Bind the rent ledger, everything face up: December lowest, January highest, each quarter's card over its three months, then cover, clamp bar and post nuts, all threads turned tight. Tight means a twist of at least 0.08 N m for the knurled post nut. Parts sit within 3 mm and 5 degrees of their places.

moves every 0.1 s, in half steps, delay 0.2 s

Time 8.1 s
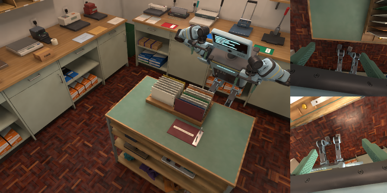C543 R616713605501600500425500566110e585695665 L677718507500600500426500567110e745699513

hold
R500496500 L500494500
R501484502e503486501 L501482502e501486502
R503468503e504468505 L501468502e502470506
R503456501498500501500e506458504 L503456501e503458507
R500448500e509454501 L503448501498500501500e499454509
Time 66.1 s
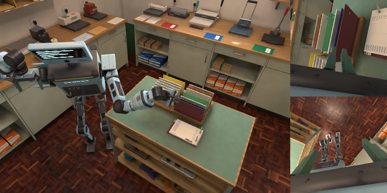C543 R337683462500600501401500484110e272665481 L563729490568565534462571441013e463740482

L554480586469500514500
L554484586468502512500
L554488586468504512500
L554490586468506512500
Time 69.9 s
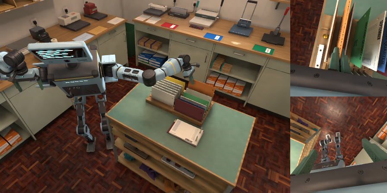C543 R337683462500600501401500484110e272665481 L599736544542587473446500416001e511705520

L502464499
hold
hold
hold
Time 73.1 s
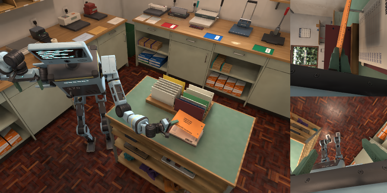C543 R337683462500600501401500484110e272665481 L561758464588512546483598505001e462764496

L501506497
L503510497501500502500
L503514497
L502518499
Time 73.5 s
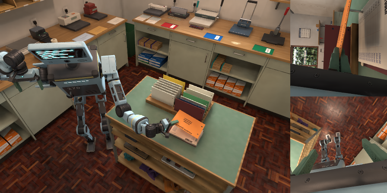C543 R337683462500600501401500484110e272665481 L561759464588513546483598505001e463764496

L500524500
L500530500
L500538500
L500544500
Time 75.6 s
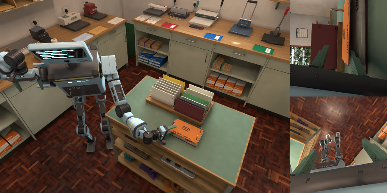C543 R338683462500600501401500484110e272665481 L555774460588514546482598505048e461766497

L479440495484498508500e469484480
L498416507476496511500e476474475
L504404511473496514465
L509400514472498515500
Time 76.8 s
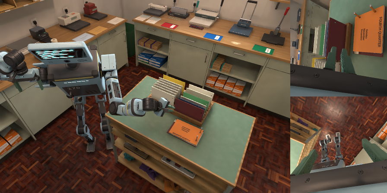C543 R337683462500600501401500484110e272665481 L552728469575558532458579456013e456742481

L546468577466496517500
L548478576466496517500
L548488576468496517500
L546500577468496517500
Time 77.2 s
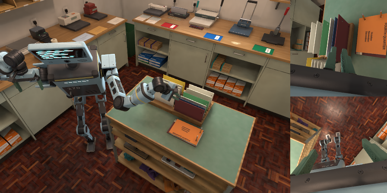C543 R337683462500600501401500484110e272665481 L562719485566573517450559437013e466727480

L545510573466496517500
L543526567466498517500
L538542560468498517500
L533562552468496517500
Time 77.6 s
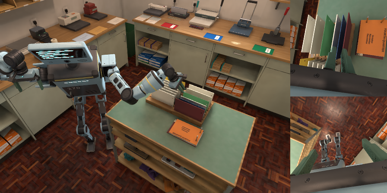C543 R337683462500600501401500484110e272665481 L572718501555583499446535423013e480715485

L525576542470496516500e537494531
L514572527476498511500
L508554514484498508500
L504530505
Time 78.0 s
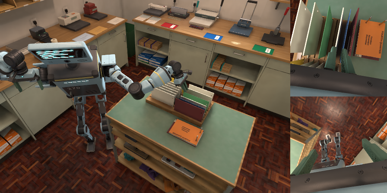C543 R337683462500600501401500484110e272665481 L579731513545587479445508417013e491711493

hold
hold
hold
L497526503
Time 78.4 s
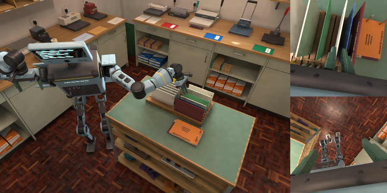C543 R337683462500600501401500484110e272665481 L581738515542587473446500416013e493712495

L496554506
L497572503
L498578501
L498566501e492530497
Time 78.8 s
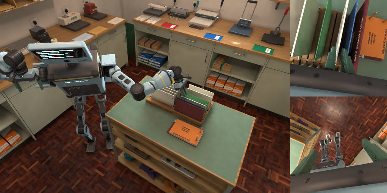C543 R337683462500600501401500484110e272665481 L580746515542587473446500416013e492716494

L500548500e495518498
L500524500
hold
hold
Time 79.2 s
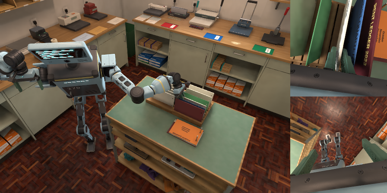C543 R337683462500600501401500484110e272665481 L580759515542587473446500416013e491722494

L500500500500500500487
hold
hold
hold
hold
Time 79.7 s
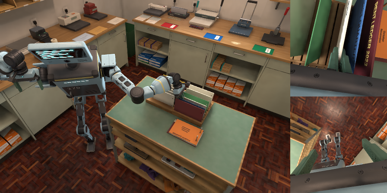C543 R337683462500600501401500484110e272665481 L580759515542587473446500416004e491723494

hold
L500466500
L500430500
L500410500
L500406500e505450502
L500412500e503450503
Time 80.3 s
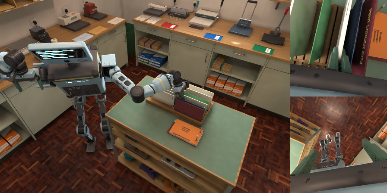C543 R338683462500600501401500484110e272665481 L580752515541587473446500416004e491720494

L500426500
L500458500
L500486500
hold
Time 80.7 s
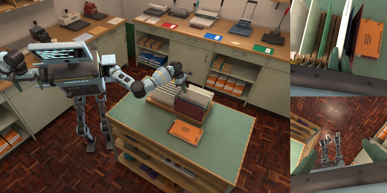C543 R337683462500600501401500484110e272665481 L580733515541587473446500416004e493709495

hold
L495494487510500494500
L490486474521502488500
L488478464527502486500
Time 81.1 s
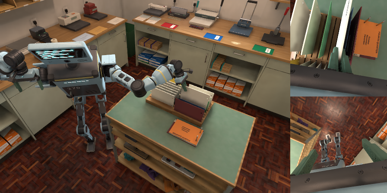C543 R337683462500600501401500484110e272665481 L580731515542587474446501416004e493709495

L488476462530502484500
L488476462532502483500
L486476463532502483500
L485476461532502483500
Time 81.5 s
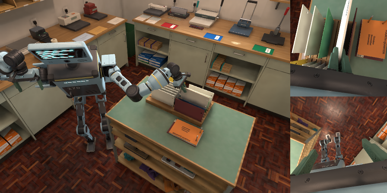C543 R337683462500600501401500484110e272665481 L577727508551586492446525420004e486714489

L486476458530502484500
L485482456530502484500
L484486457531502482500
L481494451532504483500
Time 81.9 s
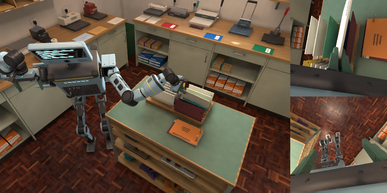C543 R337683462500600501401500484110e272665481 L574722499561578511449549429004e479722485

L482500447532504483500
L480510443532504483500e466542494
L479518439530506484500
L478524436530506484500
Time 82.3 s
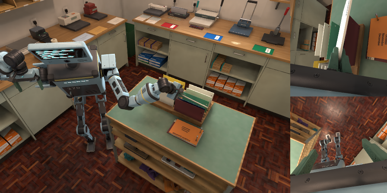C543 R337683462500600501401500484110e272665481 L570721488571565527456571445004e472731483

L478532438532506483500
L480544443532506483500
L481556451530504484500
L485568461530504484500
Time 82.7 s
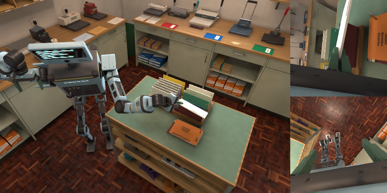C543 R337683462500600501401500484110e272665481 L565728475579548538463587466004e465741484

L490578469532504483500
L493586477532504483500
L495588482528504485500
L495572487523504487500
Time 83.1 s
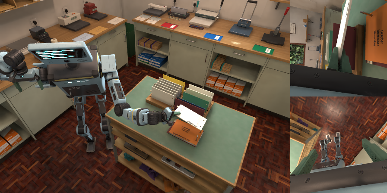C543 R337683462500600501401500484110e272665481 L562743466585528545474596489004e462754489

L497550493516502492500
L499524496
L500508500502500499500
hold
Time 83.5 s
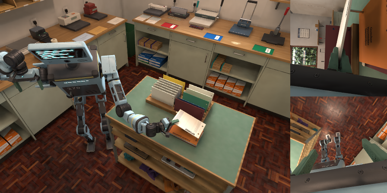C543 R337683462500600501401500484110e272665481 L561757464587514546482598505004e463763495

hold
L498506501499500498500
L498514501499500496500
L497520499
L500524500
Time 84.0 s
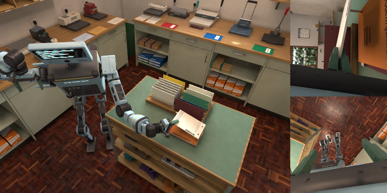C543 R337683462500600501401500484110e272665481 L561758464588514546482598505004e463763496

L500534500
L500544500
L500546500
L500542500500500500540
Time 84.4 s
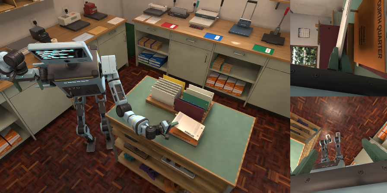C543 R337683462500600501401500484110e272665481 L561764464588513546483598505004e463765497

L500524500500500500540
L500508500500500500540
L500500500500500500534
hold
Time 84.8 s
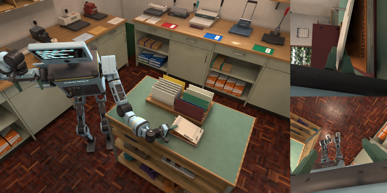C543 R337683462500600501401500484110e272665481 L561772464588513546483598505019e464766498

hold
hold
hold
L470500484
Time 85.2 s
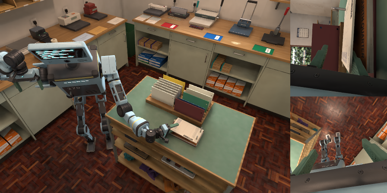C543 R337683462500600501401500484110e272665481 L561772464588513546483598505053e464766498

L438500468e458502484
L420500458
L423496461498500501500
L449478479493500503500
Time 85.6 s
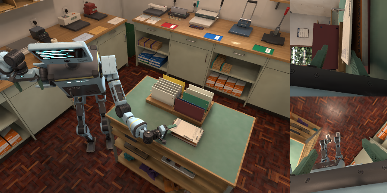C543 R338683462500600501401500484110e272665481 L555773461588513546483598505053e460766497

L481454501488498507500
L503430520483496511500
L516416530477496513500
L523412538475496512500
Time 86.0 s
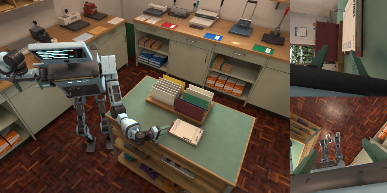C543 R337683462500600501401500484110e272665481 L544767456587518546480598500053e452766494

L528416545473496513461e501466474
L531422554473496513500
L536430561471494513500
L542440570471492513500
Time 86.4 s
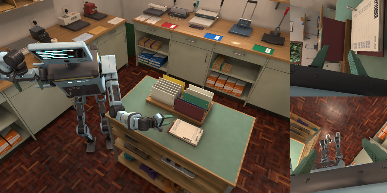C543 R337683462500600501401500484110e272665481 L548749464583534543471594481043e451760489

L546448575471492513500
L547454578471490513500
L548458580471490513500
L548464580471492513500
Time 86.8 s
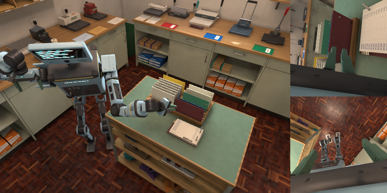C543 R337683462500600501401500484110e272665481 L557735479577552537463584459014e457751485

L550468580469494514500
L550472581470496516500
L551476583470498516500
L550482581467498515500
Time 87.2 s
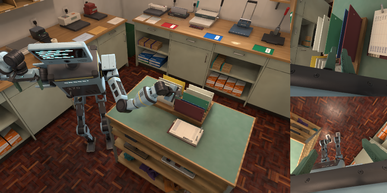C543 R337683462500600501401500484110e272665481 L568727496569567528458568439014e470738484

L550486581465498515500
L550490580467500515500
L549494578467502515500e567426552
L548498576467504515500
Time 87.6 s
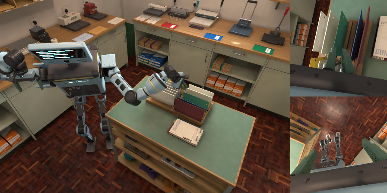C543 R337683462500600501401500484110e272665481 L579723514559580511452545425014e486722490

L549502578467504515500
L549516578469502514500
L549532578473502513500
L544550571479500508500
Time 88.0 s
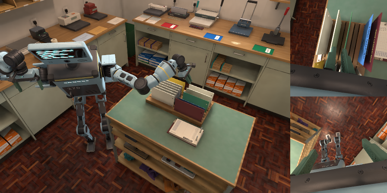C543 R337683462500600501401500484110e272665481 L590722531550586489447520418014e501707504

L539560562487500505500
L529554547493500503500
L519540533496500501500
L511522517
